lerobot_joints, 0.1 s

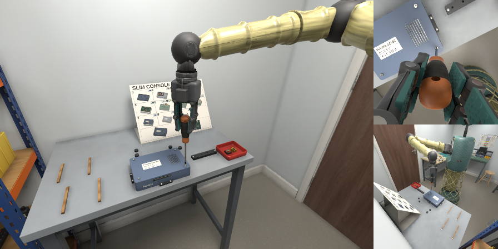R joints 116 59 63 116 100 79 123, 657 -287 218, 1 1 -100, -94 -35 -1, 30. Torso joints 666. Base. Camera 329 110 472, 57 -70 -44, -77 -63 1
{"j1.pos": 115.9, "j2.pos": 58.6, "j3.pos": 62.5, "j4.pos": 116.4, "j5.pos": 99.6, "j6.pos": 79.2, "j7.pos": 123.3, "grip.pos": 27, "t1.pos": 665.5, "forward.pos": 0.0, "left.pos": 0.0, "turn_left.pos": 0.0}

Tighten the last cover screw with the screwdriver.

{"j1.pos": 116.2, "j2.pos": 58.1, "j3.pos": 61.8, "j4.pos": 116.2, "j5.pos": 99.5, "j6.pos": 79.2, "j7.pos": 144.9, "grip.pos": 19, "t1.pos": 663.9, "forward.pos": 0.0, "left.pos": 0.0, "turn_left.pos": 0.0}
